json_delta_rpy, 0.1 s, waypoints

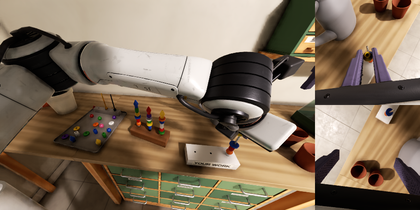R 392 -387 327, 0 0 -100, 94 34 0, 128. L 390 -212 206, 43 -56 -71, -79 -61 0, 21. Base. Head 6 35. Camera 157 9 443, 81 9 -57, 10 -99 0

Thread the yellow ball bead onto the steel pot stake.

{"right": {"position": {"x": 0.0, "y": -0.2, "z": -0.1}, "rotation": {"roll": 0.1, "pitch": 0.1, "yaw": 0.6}}, "left": {"position": {"x": 23.6, "y": -28.8, "z": -3.8}, "rotation": {"roll": 0.2, "pitch": -0.3, "yaw": 0.9}, "grip": 0.00}, "base": {"forward": -0.1, "left": 0.0, "turn_left": 0.0}, "head": {"pan": 0.4, "tilt": -0.1}}
